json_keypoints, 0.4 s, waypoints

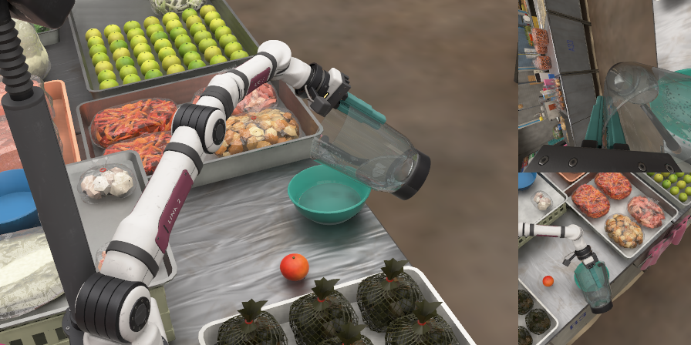R 555 378 226, 75 -16 -64, -60 24 -76, 5. Camera 35 -783 1000, 19 80 -57, 95 -29 -10
{"arm": {"points": [464.5, 397.9, 302.9, 562.2, 375.3, 235.8, 547.3, 381.3, 216.6]}}

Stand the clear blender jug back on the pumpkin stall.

{"arm": {"points": [408.3, 407.0, 360.8, 487.7, 384.1, 273.3, 473.8, 391.6, 261.0]}}
